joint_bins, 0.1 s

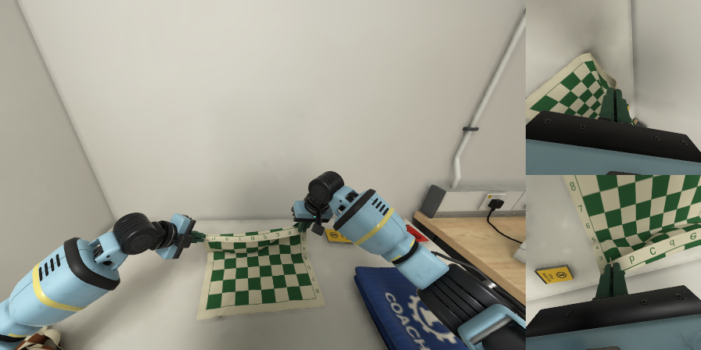R joints 80 21 -50 79 54 -94 37, 616 -135 1020, 29 16 -94, -11 99 13, 3. L joints 60 46 -43 107 55 -62 -79, 580 204 1014, 62 -40 -67, 55 -38 74, 2. Torso joints 486. Base. Head 0 25. Camera 147 0 1442, 91 0 -42, 0 -100 0

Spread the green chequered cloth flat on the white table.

124 130 127 135 127 126 132 9 124 132 128 134 128 130 129 11 128 128 128 128 128 128
